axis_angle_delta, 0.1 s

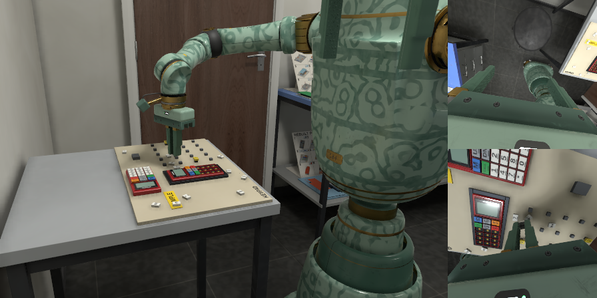R 499 -229 54, 0 0 -100, 44 -90 0, 11. L 431 344 350, 0 0 -100, 0 -100 0, 110. Base. Camera 720 652 372, -36 -87 -33, -93 38 2

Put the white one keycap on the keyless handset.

right position: -1.9 3.9 -0.2; rotation: 0.00 0.00 1.00 26.0; gripper: 0.9
left position: 0.0 0.0 0.0
base: 0.0 0.0 0.0
